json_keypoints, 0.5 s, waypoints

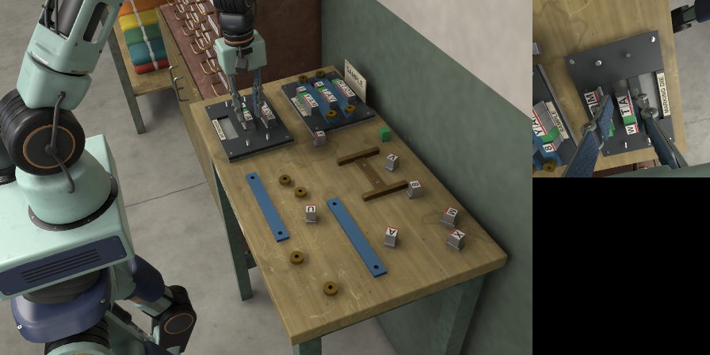R 418 257 928, 0 0 -100, -100 0 0, 30. Base. Camera 182 -706 1622, 19 71 -68, 94 -34 -9
{"arm": {"points": [418.2, 256.5, 1047.8, 442.6, 256.7, 927.7, 392.8, 256.8, 927.9]}, "base": [0.0, 0.0, 0.000]}

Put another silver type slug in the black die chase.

{"arm": {"points": [477.6, 194.6, 1055.9, 501.4, 197.8, 935.7, 451.8, 192.2, 936.1]}, "base": [-0.2, 0.1, 0.000]}
